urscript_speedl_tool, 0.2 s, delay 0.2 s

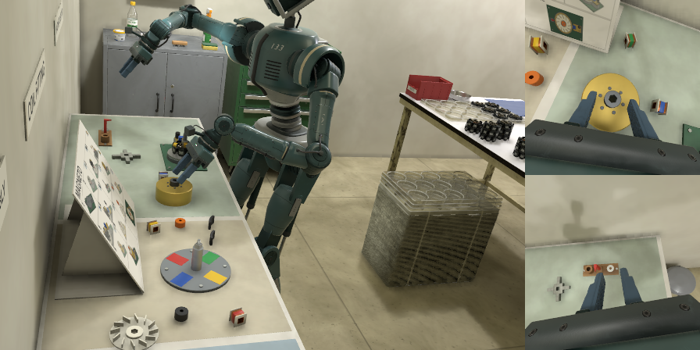R -445 563 1942, -56 79 -24, -41 -1 91, 26. L -158 719 1457, -57 79 -21, -35 -1 94, 52. Base. Camera 1649, 6 42 90, 99 -14 0

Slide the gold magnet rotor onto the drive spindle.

speedl(in_tool([0.000, 0.000, 0.000, 0.00, 0.00, 0.00]), a=5) # right
rq_move(194) # right
speedl(in_tool([-0.002, 0.004, 0.025, 0.00, 0.00, 0.00]), a=5) # left
rq_move(134) # left
set_base([0.000, 0.000, 0.00])
